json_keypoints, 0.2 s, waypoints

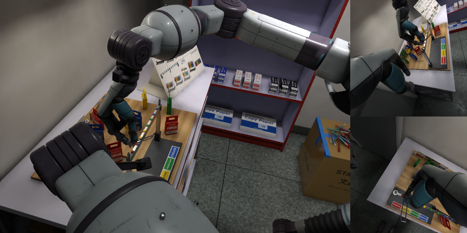R 719 121 229, -51 14 -85, 86 1 -52, 0, tips 21 45 152, 24 72 155, 9 55 79. L 710 332 253, 0 0 -100, -57 82 0, 11, tips 21 -36 153, 23 -81 155, 9 -54 93. Base. Camera 482 660 756, 16 -78 -60, -96 -26 8
{"right": {"points": [781.1, 104.3, 330.9, 710.8, 120.7, 234.5, 727.9, 121.0, 224.2], "thumb": [20.9, 45.3, 152.5], "index": [24.1, 72.0, 154.5], "middle": [9.0, 54.9, 79.1]}, "left": {"points": [710.1, 332.5, 372.7, 701.5, 345.3, 252.6, 719.5, 319.6, 252.7], "thumb": [21.5, -35.8, 153.4], "index": [23.3, -80.6, 155.1], "middle": [9.0, -54.4, 92.5]}, "base": [0.0, 0.0, 0.000]}

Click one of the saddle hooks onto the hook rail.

{"right": {"points": [781.7, 104.1, 329.9, 711.6, 120.2, 233.4, 728.7, 120.3, 223.0], "thumb": [23.3, 64.2, 146.0], "index": [27.0, 52.0, 146.9], "middle": [9.0, 54.9, 79.0]}, "left": {"points": [710.4, 332.3, 372.4, 701.7, 345.2, 252.4, 719.8, 319.4, 252.5], "thumb": [21.6, -35.3, 153.0], "index": [23.2, -80.5, 155.1], "middle": [8.9, -54.4, 92.6]}, "base": [0.0, 0.1, 0.000]}
